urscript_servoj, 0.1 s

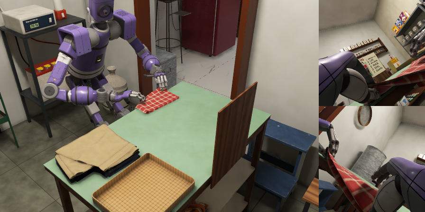R joints 33 49 -42 121 119 18 -83, 475 -80 797, 65 41 -64, 55 34 77, 92, tips 15 -7 124, 21 100 126, 4 100 125, -13 101 122. L joints 23 40 -20 117 -37 3 69, 495 110 820, 68 -46 -57, -47 33 -82, 0, tips 17 -38 126, 22 -54 126, 8 -53 127, -12 -43 119. Torso joints 349. Base. Camera 1597 -1146 1766, -56 63 -54, 75 66 -2
servoj([0.5685, 0.8512, -0.7324, 2.1083, 2.0758, 0.3199, -1.4460]) # right
rq_move(10) # right
set_thumb([0.015, -0.007, 0.124]) # right
set_index([0.021, 0.100, 0.126]) # right
set_middle([0.004, 0.100, 0.125]) # right
set_ring([-0.013, 0.101, 0.122]) # right
servoj([0.4009, 0.6945, -0.3501, 2.0426, -0.6419, 0.0513, 1.2066]) # left
rq_move(255) # left
set_thumb([0.017, -0.038, 0.126]) # left
set_index([0.022, -0.054, 0.126]) # left
set_middle([0.008, -0.053, 0.127]) # left
set_ring([-0.012, -0.043, 0.119]) # left
set_torso([0.349])
set_base([0.000, 0.000, 0.0000])

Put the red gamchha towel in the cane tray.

servoj([0.6948, 0.9189, -0.8837, 2.1709, 2.3302, 0.4927, -1.6203]) # right
rq_move(11) # right
set_thumb([0.015, -0.006, 0.124]) # right
set_middle([0.004, 0.101, 0.125]) # right
set_ring([-0.012, 0.101, 0.122]) # right
servoj([0.4010, 0.6955, -0.3503, 2.0429, -0.6416, 0.0511, 1.2069]) # left
set_thumb([0.019, -0.078, 0.105]) # left
set_index([0.019, -0.031, 0.115]) # left
set_middle([0.005, -0.038, 0.120]) # left
set_ring([-0.011, -0.042, 0.119]) # left
set_base([0.000, 0.000, -0.0001])
